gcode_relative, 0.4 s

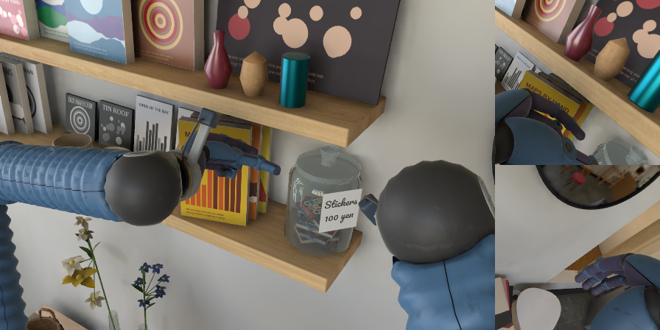R 630 55 126, 0 0 -100, 100 0 0, 116, tips 15 -27 139, 23 111 142, 6 111 142, -11 111 137. L 494 411 198, 92 22 -32, 23 -97 0, 31, tips 16 -8 144, 15 -74 142, 6 -35 79, -9 -32 70. Camera 311 -242 551, 21 86 -47, 97 -22 4

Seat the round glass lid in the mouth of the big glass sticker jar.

T1 G91 G1 X-0.1 Y0.3 Z0.0
T2 G91 G1 X-8.5 Y-2.9 Z1.7 A-0.1 B0.0 C-0.8 S30.6
